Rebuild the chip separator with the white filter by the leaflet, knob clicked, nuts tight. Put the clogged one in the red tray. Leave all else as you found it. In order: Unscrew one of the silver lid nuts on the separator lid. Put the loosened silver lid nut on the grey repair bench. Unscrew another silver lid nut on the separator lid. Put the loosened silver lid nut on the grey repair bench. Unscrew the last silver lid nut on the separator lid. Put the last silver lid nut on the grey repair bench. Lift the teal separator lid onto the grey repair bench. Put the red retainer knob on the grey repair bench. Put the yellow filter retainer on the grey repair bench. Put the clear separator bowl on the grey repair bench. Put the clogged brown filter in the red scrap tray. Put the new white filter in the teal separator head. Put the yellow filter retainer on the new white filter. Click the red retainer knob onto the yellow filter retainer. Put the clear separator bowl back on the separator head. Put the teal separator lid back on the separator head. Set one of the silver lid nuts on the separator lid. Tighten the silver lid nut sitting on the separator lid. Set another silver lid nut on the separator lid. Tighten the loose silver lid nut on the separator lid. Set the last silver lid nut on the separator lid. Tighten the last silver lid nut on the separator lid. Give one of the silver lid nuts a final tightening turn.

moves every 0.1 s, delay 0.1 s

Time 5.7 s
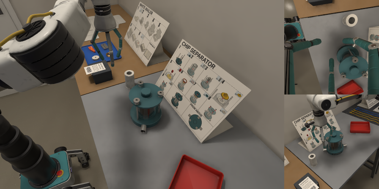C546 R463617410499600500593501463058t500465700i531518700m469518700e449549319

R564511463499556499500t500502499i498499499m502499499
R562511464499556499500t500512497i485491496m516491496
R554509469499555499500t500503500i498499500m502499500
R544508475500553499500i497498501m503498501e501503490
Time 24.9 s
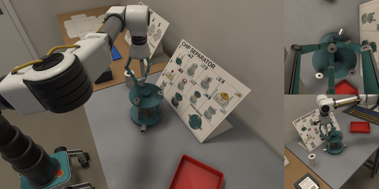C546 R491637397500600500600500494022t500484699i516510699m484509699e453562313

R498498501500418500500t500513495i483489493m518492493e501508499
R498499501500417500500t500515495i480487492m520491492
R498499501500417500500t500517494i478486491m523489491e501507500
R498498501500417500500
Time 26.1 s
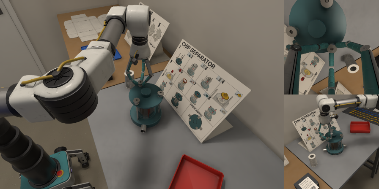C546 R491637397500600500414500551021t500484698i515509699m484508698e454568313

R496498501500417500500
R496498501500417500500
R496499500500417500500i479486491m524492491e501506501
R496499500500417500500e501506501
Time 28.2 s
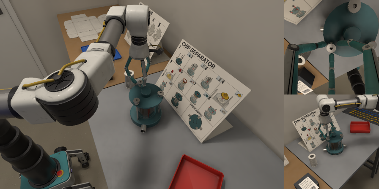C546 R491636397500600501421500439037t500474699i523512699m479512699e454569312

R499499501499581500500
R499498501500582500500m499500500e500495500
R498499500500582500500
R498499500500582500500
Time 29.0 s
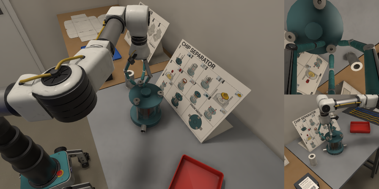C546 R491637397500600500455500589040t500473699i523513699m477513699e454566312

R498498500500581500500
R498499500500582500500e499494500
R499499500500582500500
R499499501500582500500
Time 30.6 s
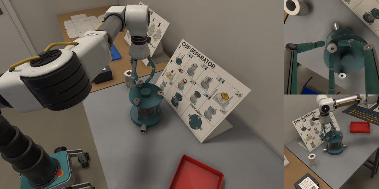C546 R491637397500600500554500416040t500473699i523513699m477513699e452559313

hold
hold
Rt500502500i498499500m502499500
Rt500504500i496498500m504498500
Rt500504500m504498500
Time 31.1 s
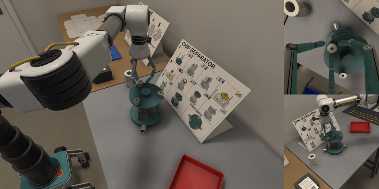C546 R491636397500600500553500416037t500475699i522512699m478512699e452559313

Rt500504500i496498500m504498500
Rt500504500i496498500m504498500
Rt500504500i496498500
Ri497498499m503498499
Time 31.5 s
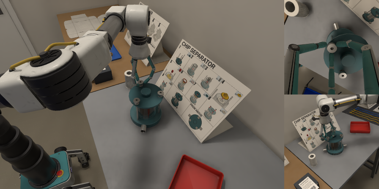C546 R491636397500600500554500416027t500480699i518510699m483510699e452559313

Rt500507497i490494496m510494496
R498499500t500512496i484491494m516491494
Ri484491494
R498498500500496500500t500510497
R498498500500475500500e500500500
R498498500500451500500
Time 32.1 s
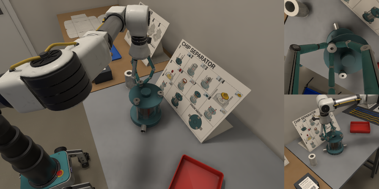C546 R491637397500600500555500417022t500483698i516509699m485508699e452559313

R498498501500432500500
R498498501500423500500e502511500
R498498501500419500500
R498498501500418500500t500511496i483488493m518492493e501508499
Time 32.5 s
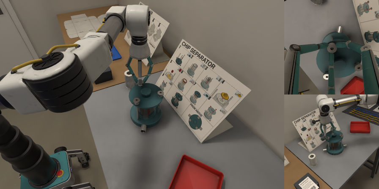C546 R491636397500600500598500482022t500483698i515510699m484508699e453561313

R498498501500418500500t500513495i481486492m521491492
R498498501500418500500t500515495i479484491m524490491
R498498501500417500500e501508499
R498498501500417500500i480484491
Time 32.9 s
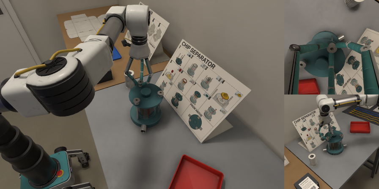C546 R491637397500600500583500556022t500483698i515510699m484508699e453564313

R497498501500417500500
R497498501500417500500e501507500
R497498501500417500500
R497498501500417500500e501506501
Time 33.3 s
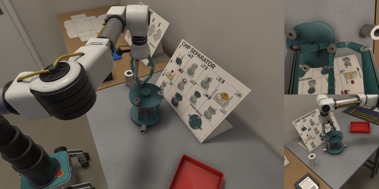C546 R491636397500600500497500600022t500483698i515510699m484508699e453566312

R497498501500418500500
R497498501500418500500e502505502
R497498500500417500500
R497498500500417500500i481484491m524491491
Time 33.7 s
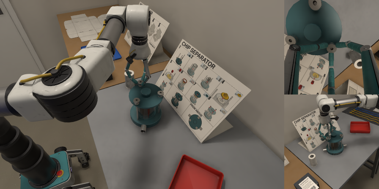C546 R491636397500600500428500569022t500483698i515509699m485508699e454567313

R497498500500417499500e501504501
R497498500500417499500
R497498500500417499500
R497498500500418500500e501505502
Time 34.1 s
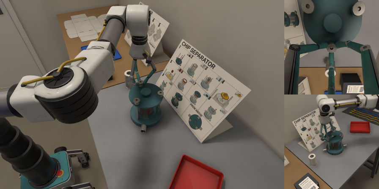C546 R491636397500600501403500476022t500482698i516508699m486508699e454569312

R498498500499418500500
R498498500500422500500e500504500
R498498500500442499500i478486491m521491492
R498498500500466499500
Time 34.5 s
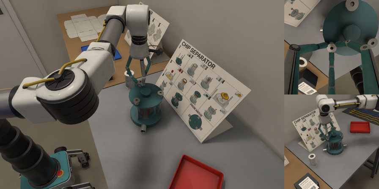C546 R491636397500600500452500412022t500482698i517508699m486508699e454570313

Rt500513496i481488492m517492493
R499498500500495500500t500510497i485491494m514495495
hold
Rm514494495
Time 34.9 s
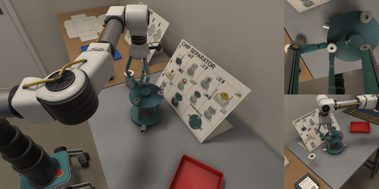C546 R491636397500600500463500407022t500482698i517508699m486508699e454570313

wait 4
R499498499
hold
hold
R499498500500501500500t500505499i492495498m507497498
R499497500500502500500t500501500i500500501m501500500
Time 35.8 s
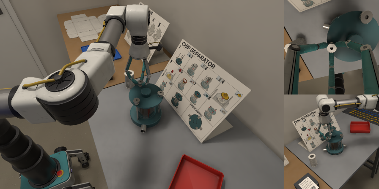C546 R491636397500600500463500407023t500482698i517508699m485508699e454570312

R499498500500504500500t500499500i501501500m500501500
R498498500500508500500t500499500i502501500m499501500
R498499500500527500500t500498499i502501499m499501499
R498499500500549500500t500498500i503501500m498501500e500498500
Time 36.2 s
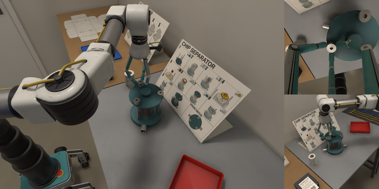C546 R491636397500600500454500411027t500479699i519509699m483510699e454570312

R498499500500566500500t500495500i504503500m495503500
R499499501499574500500t500496501m495503501e499494501
R498498501500577500500
R498498501500578500500i501501500m498501500
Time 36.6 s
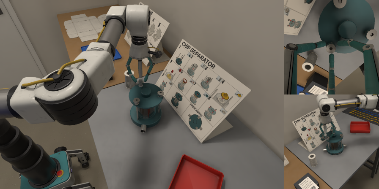C546 R491636397500600500406500465038t500474699i522512699m479512700e454569312

R498499501500578500500t500499500e500496501
R499499500499578500500
R499499501499579500500
R498499501500579500500e500496502
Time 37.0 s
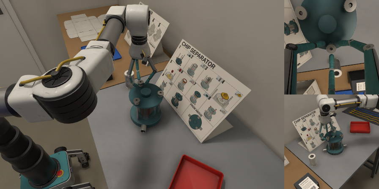C546 R491636397500600500412500547039t500474699i523512699m478513699e454567312

R498499500500579500500i500501500
R498498500500579500500
R499498500500578500500e499495500
R499498501500578500500
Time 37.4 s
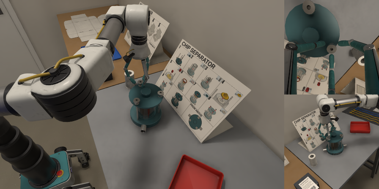C546 R491636397500600500477500597039t500474699i523513699m478513699e454566312

R499499501500578500500e499494501
R498499500500579500500
R498499500500579500500e499494500
R498498500500579500500
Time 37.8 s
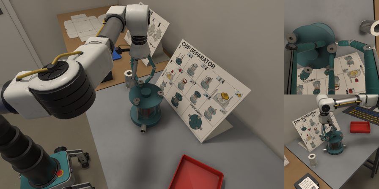C546 R491636397500600500566500575039t500474699i523513699m478513699e453564313

R498498501500579500500e499493502
R499499501500579500500
R499499501500578500500e499494502
R499499500500578500500
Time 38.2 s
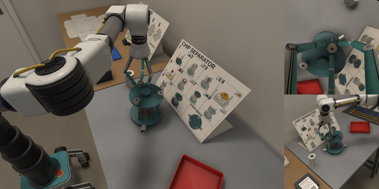C546 R491636397500600500600500500039t500474699i523513699m478513699e453562313

R498498500500578500500e498491500
R498499500500575500500
R498499500500555500500
R499498501500533499500
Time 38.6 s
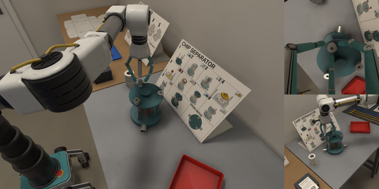C546 R491636397500600500578500437039t500474699i523513699m478513699e452559313

hold
hold
R498499500500501500500
hold
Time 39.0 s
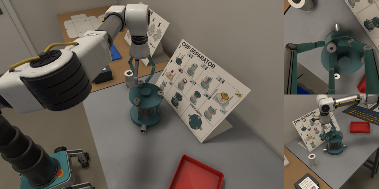C546 R491636397500600500569500428039t500474699i523513699m478513699e452559313

Rt500502500i498499500m502499500
Rt500507500i497498500m504498500
Rt500504500i497498500
Rt500504500i497498500m504498500
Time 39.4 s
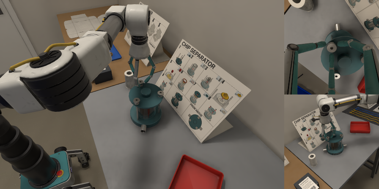C546 R491636397500600500569500428031t500479699i520512699m481511699e452559313

Rt500504500i497498500m504498500
Ri497498500m503498500
Rt500499500i497498500
Rt500506498i492496497m507495497
Rt500513496i484491494m516490494
Rt500513496m516491494
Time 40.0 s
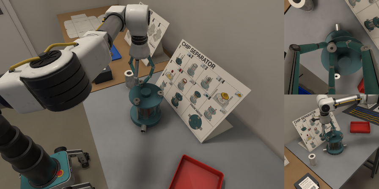C546 R491636397500600500569500428023t500482699i516509699m485508699e452559313

R498498501500496500500
R499498501500477500500t500512496i484491494
R499498501500454500500m515491494e501506500
R499498501500436500500t500512496i484489494m516491494
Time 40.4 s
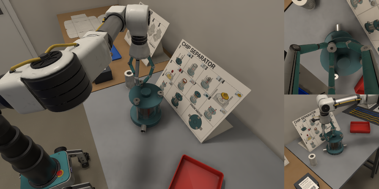C546 R491636397500600500582500442022t500482698i515511698m485508699e452560313

R498498500500427500500e501506499
R498498500500424500500
R498498500500423499500i486488494m517493494
R498498501500422500500t500514496i483486493m520491493e501508500
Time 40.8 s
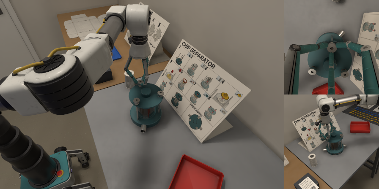C546 R491636397500600500598500518022t500483698i515511698m485508699e453562313

R498498501500422500500
R498498501500422500500t500515495i482485492m521490492
R497498501500422500500t500516494i480485491m523489490e501506500
R497498501500422500500i480484491
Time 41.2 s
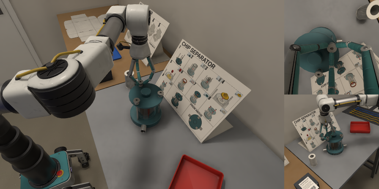C546 R491636397500600500552500585022t500483698i515510698m485508699e453564312

R497498501500422500500
R497498501500422500500
R497498500500422500500e501506501
R497498500500422500500
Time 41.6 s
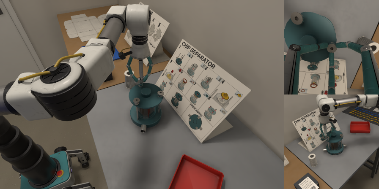C546 R491636397500600500472500596022t500483698i515510698m485508699e454566312

R497498500500422500500
R497498500500422500500e501505500
R497498499500422499500
R497498499500422499500i481484491m524490490
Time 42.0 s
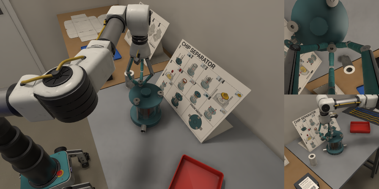C546 R491636397500600501410499543022t500483698i515510698m485508699e454568312

R497498499500422499500e501504501
R498498499499422500500
R498498499499422499500
R498498499500422499500e501505501
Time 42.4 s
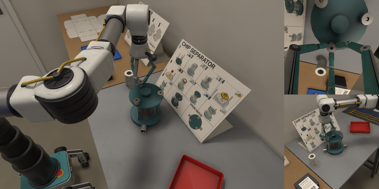C546 R491636397500600500408500461022t500482698i516509698m486508698e454569313

R498498499500425500500
R499497499500445500500m522490491
R499497500500468500500
R499496500i478488491m520488492
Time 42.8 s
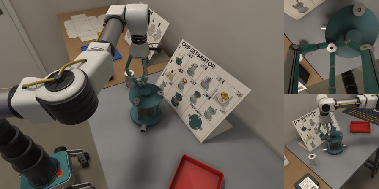C546 R491635397500600500453500412022t500482698i518507698m488510698e454570312

R499494500t500514496i480491493m516489494
Rt500511497i483493494m512491495
Rm512491495
Rm513490495
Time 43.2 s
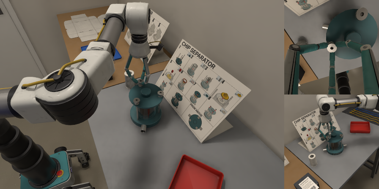C546 R491634397500600500454500411022t500482698i517508699m487509698e454570312

hold
hold
hold
Rt500512497m516492494
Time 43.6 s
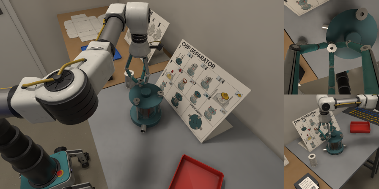C546 R491634397500600500454500411022t500482698i516509699m486508698e454570313

R498499501
Ri483489494
Rt500513496i483489493m517491493
Ri482489493
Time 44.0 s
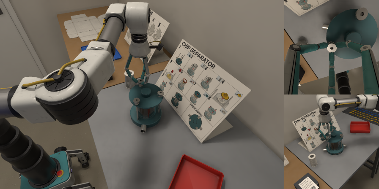C546 R491634397500600500454500411022t500482698i516509699m486508698e454570313

Rt500514496m518490493
Ri481488492
Rt500515495
R498498500i480488492m519489492
R498492500
R497486499500502500500t500516495i479487491m520489492
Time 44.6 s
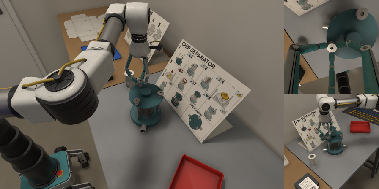C546 R491634397500600500454500411022t500482698i516509699m486508698e454570313

R491480489500516500500
R483479477500532500500i478486491m521488492e498487473
R473484461500547500500m521488491e496489453
R466490448500555500500e493491440
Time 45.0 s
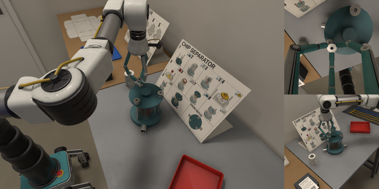C546 R488629393500600500438500421022t500482698i516509699m486508698e453566306

R461496441500559500500e489495432
R459499438499560501500e486499433
R459505439499560501500e482500433
R460512441499560501500
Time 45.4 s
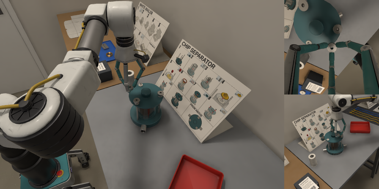C546 R476628372501600501402501480022t500482698i516509699m486508698e449565284

R464528448500561501500
R469542456500561501500
R476556467500561501500
R481564475500560501500e488526472
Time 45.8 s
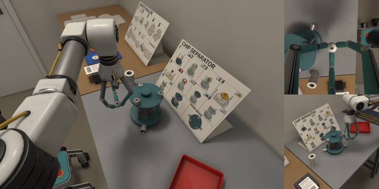C546 R467637358501600501407501537022t500482698i516509699m486508698e444570268

R486569482499560501500e492527481
R488569486500560501500e493527485
R491565490500560501500e495528490
R494556493500558500500e496524492
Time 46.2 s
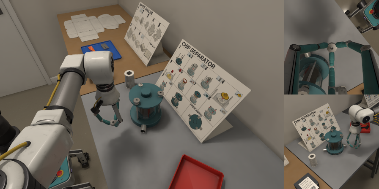C546 R462659352500600500448500586022t500482698i516509699m486508698e442578263

R496544496500544500500
R497533499500528499500
R498523500500514500500
R498516500
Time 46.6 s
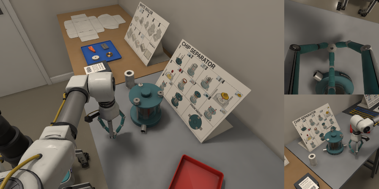C546 R461673351500600500492500600022t500482698i516509699m486508698e442584263

R499509500
R499504501500500499500
hold
hold
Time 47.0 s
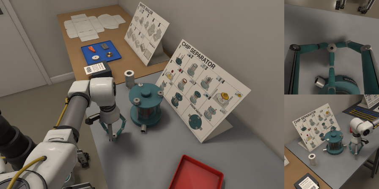C546 R462676351500600500495500600022t500482698i516509699m487508698e442585264

hold
Rt500513496i483490493m515491494
Rt500504499i494496498m505497498
Rt500499500i501500500m499500500
Rt500499500i501501500m499501500
Rt500498500i502501500m499501500
Rt500498500i502501500m499501500
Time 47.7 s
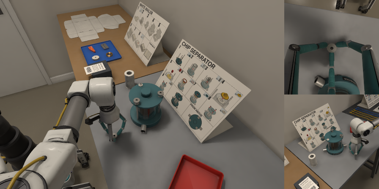C546 R461676351500600500495500600028t500479699i519511699m484510699e442585264

Rt500497500i502501500m498501500
Rt500498500m497502500
Rt500498500i501501500m496502500
Rt500498501i501501501m497502501
R499497500m497501501
